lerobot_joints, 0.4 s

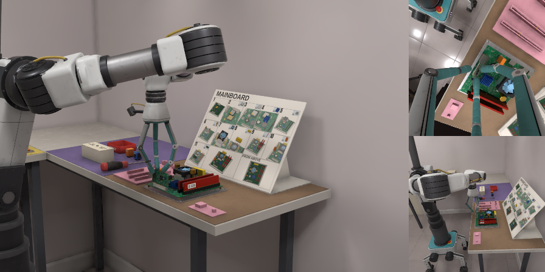R joints 119 52 -116 120 -82 76 -113, 421 -163 77, 1 0 -100, 100 -5 1, 23, tips 0 -20 199, 14 8 198, -15 8 198. Torso joints 272. Base. Camera -540 -1380 510, 67 71 -21, 73 -69 0
{"j1.pos": 119.5, "j2.pos": 51.7, "j3.pos": -116.5, "j4.pos": 120.1, "j5.pos": -82.0, "j6.pos": 76.2, "j7.pos": -112.7, "grip.pos": 13, "thumb_x.pos": 0.0, "thumb_y.pos": -19.6, "thumb_z.pos": 199.5, "index_x.pos": 14.3, "index_y.pos": 7.9, "index_z.pos": 198.4, "middle_x.pos": -15.5, "middle_y.pos": 7.8, "middle_z.pos": 198.3, "t1.pos": 271.7, "forward.pos": 0.0, "left.pos": 0.0, "turn_left.pos": 0.0}

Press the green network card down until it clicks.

{"j1.pos": 123.7, "j2.pos": 51.9, "j3.pos": -114.7, "j4.pos": 121.6, "j5.pos": -79.7, "j6.pos": 78.5, "j7.pos": -106.9, "grip.pos": 24, "thumb_x.pos": 0.0, "thumb_y.pos": -25.2, "thumb_z.pos": 199.5, "index_x.pos": 26.7, "index_y.pos": 16.3, "index_z.pos": 201.6, "middle_x.pos": -23.6, "middle_y.pos": 16.6, "middle_z.pos": 201.6, "t1.pos": 271.2, "forward.pos": -0.3, "left.pos": 0.0, "turn_left.pos": 0.0}
